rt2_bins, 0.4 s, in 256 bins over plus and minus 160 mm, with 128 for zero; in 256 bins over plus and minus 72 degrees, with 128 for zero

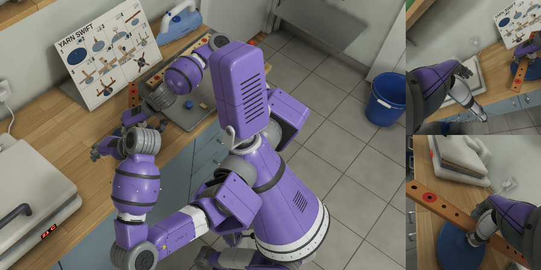R 495 41 118, 3 -5 -100, 82 58 0, 30, tips 14 24 124, 24 68 125, 6 69 125, -10 43 56. L 375 279 336, 0 0 -100, -100 0 0, 96, tips 15 12 123, 21 -106 124, 4 -106 125, -13 -107 122. Base. Camera -130 843 1465, 25 -55 -80, -86 -50 8

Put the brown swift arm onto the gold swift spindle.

0 128 128 120 128 128 128 215 128 128 128 128 128 128 128 128 128 128 128 128 128 128 128 128 128 128 0 128 128 128 128 128 128 128 128 128 128 128 128 128 128 128
